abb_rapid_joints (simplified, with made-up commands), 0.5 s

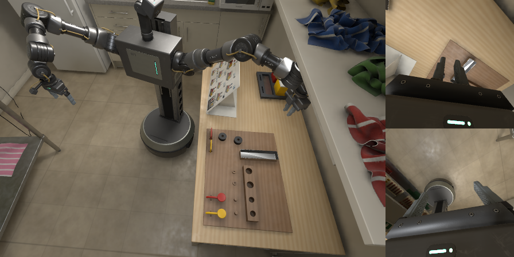R joints 137 33 -128 103 -73 35 152, 511 -300 154, 0 0 -100, 0 -100 0, 110. L joints -12 132 -58 53 -49 74 11, 189 842 221, 0 0 -100, 79 61 0, 22. Torso joints 612. Base. Camera 910 601 949, -51 -18 -84, -37 93 2
T_ROB_R: MoveAbsJ [136.5,33.0,-127.7,102.7,-73.0,34.8,152.1], v10, fine, tool0;
T_ROB_R: g_MoveTo 110.0;
T_ROB_L: MoveAbsJ [-12.0,132.2,-58.1,52.8,-48.6,74.2,11.3], v10, fine, tool0;
T_ROB_L: g_MoveTo 22.0;
Set_torso [611.5];
Set_base [0.0,0.0,0.0];

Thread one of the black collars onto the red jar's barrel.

T_ROB_R: MoveAbsJ [136.5,32.9,-127.7,102.8,-73.0,34.8,152.2], v10, fine, tool0;
T_ROB_L: MoveAbsJ [-9.5,134.2,-54.7,57.9,-53.1,70.1,15.1], v50, fine, tool0;
T_ROB_L: g_MoveTo 64.2;
Set_base [-0.1,0.0,0.0];
